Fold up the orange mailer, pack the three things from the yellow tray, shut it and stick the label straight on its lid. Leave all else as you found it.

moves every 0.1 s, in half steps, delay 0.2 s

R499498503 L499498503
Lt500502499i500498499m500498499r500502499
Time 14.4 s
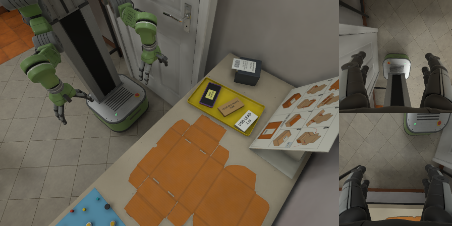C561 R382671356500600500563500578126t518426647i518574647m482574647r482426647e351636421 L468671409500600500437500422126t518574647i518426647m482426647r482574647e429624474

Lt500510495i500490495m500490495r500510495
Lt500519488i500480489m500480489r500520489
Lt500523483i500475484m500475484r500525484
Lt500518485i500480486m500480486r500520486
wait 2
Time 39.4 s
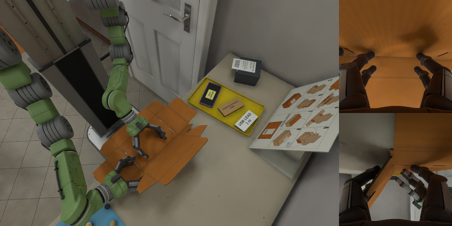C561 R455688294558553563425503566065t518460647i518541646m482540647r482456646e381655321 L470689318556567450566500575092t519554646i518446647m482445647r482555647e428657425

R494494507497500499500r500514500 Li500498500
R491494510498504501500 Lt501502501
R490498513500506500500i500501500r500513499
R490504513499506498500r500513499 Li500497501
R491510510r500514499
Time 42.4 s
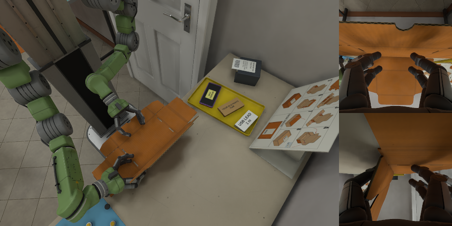C561 R453688296560553560428502570067t518460647i518543647m482540647r482461647e377657325 L448685338559556442570500572064t518540647i518460647m482460647r482540647e434655448

R512506491497500499500i500490500r500507500 B491500500
R515508490i500490499 B490500500
R517506489i500490499 B488499500
R518506486r500507499 B487499500
R519506484i500491499 B486499500
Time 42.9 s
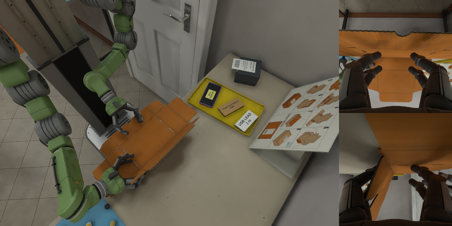C561 R453688296560553560428502570065t518460647i518541647m482540647r482460647e377655324 L444685341560556442570500572064t518540647i518460647m482460647r482540647e430655451

R519506484 B485500500
R521506483i500493500 B484500500
R521506483 B484499500
R521506483 B484499501
R522506481i500495500 B484499501
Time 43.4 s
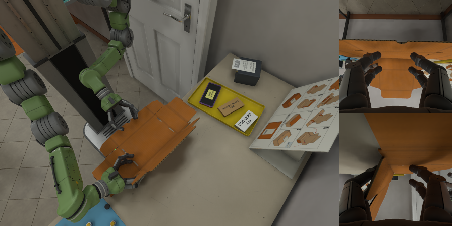C561 R453688296560553560428502570062t518460647i518538646m482540647r482459647e375652324 L438685346560556442570500572064t518540647i518460647m482460647r482540647e423655456

R522506481i500496500 B484500500
R521506483 B485499500
R519506484i500497500 B486499500
R518506486 B487499500
R516506487i500498500 B487500500
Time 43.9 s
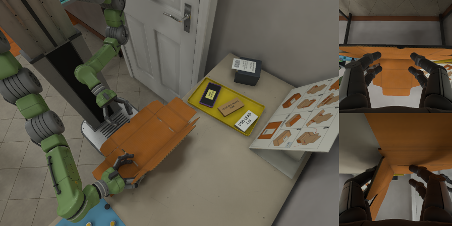C561 R453688296560553560428502569062t518460647i518538646m482540647r482460646e374647322 L431685352560556442569500572064t518540647i518460647m482460647r482540647e417655462

R515506488 B488500500
R512506491 B490500500
R510506494i500499501r500508500 B492500500
R509506495 B494500500
R505506496i500499501 B496499500
